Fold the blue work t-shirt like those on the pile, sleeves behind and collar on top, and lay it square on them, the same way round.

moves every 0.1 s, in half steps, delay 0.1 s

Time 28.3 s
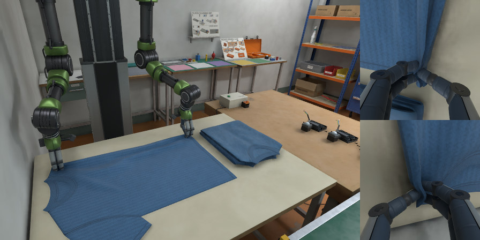C526 R374643441508598481549479415000t500494641i512508644m488507644e359556515 L508643512510598482454521586000t500504641i512491645m488491645e452555563

hold
L498500504
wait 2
R499498502t500518490i500484493m500484492 L498498504t500482489i500518491m500517491
R498498504t500506497i500494497m500494497 Lt500493497i500508496m500508496
R497496505t500492503i500506502m500506502 L497498505t500509503i500495500m500495500
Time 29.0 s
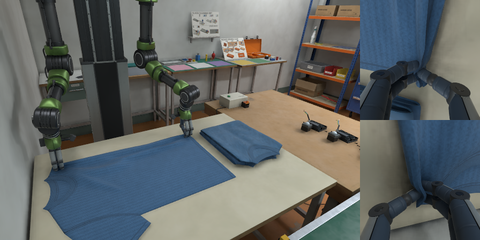C526 R373644442508598481549479415000t500494641i512508644m488507644e358555516 L508644514511598482454521586000t500505641i512491645m488491645e451555564

Rt500488504i500509502m500510502 L497498505t500512504i500493501m500493501
R497496505t500483504i500514502m500514502 L497498505t500519504i500488501m500487501
R497498505t500490502i500508501m500508501 L497498505t500514503i500493502m500492502
R497498505t500492501i500508501m500508501 L497496505t500510501i500492501m500492501
R497498505m500504500 L497496505t500503500
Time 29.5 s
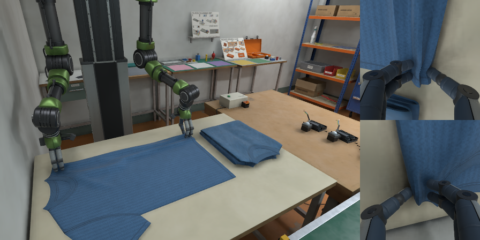C526 R373643443508598481549479415024t500478645i512520646m488520647e358555518 L507643514511598482454521586026t500523646i512481647m488480647e451555565

R497496505t500495500i500506500m500506500 L496496505t500504500i500494500m500494500
R497496505i500504500m500504500 L496498505t500502500m500496500
R497496505t500495500i500505500m500505500 L497498505t500504500i500495500m500495500
R496498505 L497498505
R496498505t500495500i500505500m500505500 L497496505t500505500i500495500m500495500
